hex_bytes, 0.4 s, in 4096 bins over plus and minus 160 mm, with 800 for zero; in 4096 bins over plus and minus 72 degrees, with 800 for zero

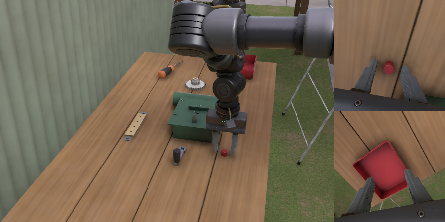R 244 539 1601, 0 100 0, -81 0 58, 54. L 163 698 1006, 0 100 0, -97 0 26, 42. Base. Camera 721, -1 49 87, 100 1 0

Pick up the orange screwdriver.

8008008008008008008369068B24698027FD95A82A800800800
